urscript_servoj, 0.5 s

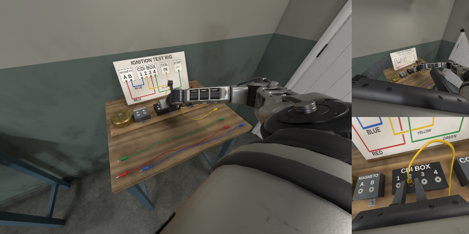R joints 48 62 -68 102 -154 54 68, 547 -349 69, 69 -15 -70, -21 -98 0, 22. L joints 90 55 -18 142 -85 72 36, 279 92 546, 60 -78 -18, -80 -58 -17, 110. Torso joints 446. Base. Head -40 45. Camera 102 -52 502, 54 -46 -71, -65 -76 0
servoj([0.8344, 1.0842, -1.1833, 1.7753, -2.6870, 0.9422, 1.1854]) # right
rq_move(205) # right
servoj([1.5621, 0.9674, -0.3124, 2.4710, -1.4756, 1.2520, 0.6330]) # left
rq_move(0) # left
set_torso([0.446])
set_base([0.000, 0.000, 0.0000])
set_head([-0.7015, 0.7862])

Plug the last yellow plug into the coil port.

servoj([0.8384, 1.1423, -1.1707, 1.8882, -2.6660, 1.0101, 1.1902]) # right
servoj([1.5618, 0.9682, -0.3115, 2.4717, -1.4750, 1.2517, 0.6333]) # left
set_base([0.000, 0.000, 0.0004])
